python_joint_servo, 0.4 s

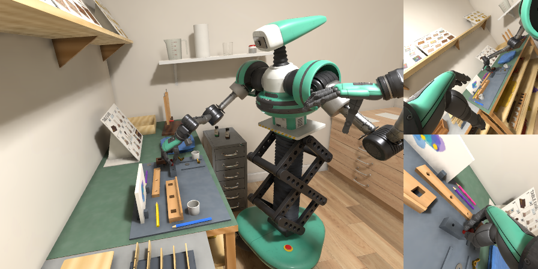R joints 54 17 -51 85 5 -99 53, 588 -133 827, -10 -27 -96, 94 -34 0, 1, tips 15 39 124, 24 52 125, 7 58 125, -10 40 62, -21 39 56. L joints -4 49 69 109 122 -107 -40, 290 432 1110, 28 -40 -87, -49 72 -49, 96, tips 15 12 123, 21 -106 124, 4 -106 125, -13 -107 122, -28 -104 102. Torso joints 230. Base. Camera 865 849 1315, -39 -86 -34, -90 44 -8
right.servo_j([0.951, 0.296, -0.898, 1.479, 0.085, -1.729, 0.931])
right.gripper.move(0.001)
right.move_thumb(0.015, 0.039, 0.124)
right.move_index(0.024, 0.052, 0.125)
right.move_middle(0.007, 0.058, 0.125)
right.move_ring(-0.010, 0.040, 0.062)
right.move_little(-0.021, 0.039, 0.056)
left.servo_j([-0.068, 0.862, 1.203, 1.906, 2.138, -1.865, -0.693])
left.gripper.move(0.096)
left.move_thumb(0.015, 0.012, 0.123)
left.move_index(0.021, -0.106, 0.124)
left.move_middle(0.004, -0.106, 0.125)
left.move_ring(-0.013, -0.107, 0.122)
left.move_little(-0.028, -0.104, 0.102)
torso.move(0.230)
base.move(0.000, 0.000, 0.000)

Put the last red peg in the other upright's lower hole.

right.servo_j([0.984, 0.295, -0.875, 1.511, 0.101, -1.784, 0.901])
right.gripper.move(0.000)
right.move_thumb(0.016, 0.053, 0.119)
right.move_index(0.022, 0.046, 0.123)
right.move_middle(0.006, 0.049, 0.121)
right.move_ring(-0.010, 0.041, 0.058)
right.move_little(-0.021, 0.039, 0.054)
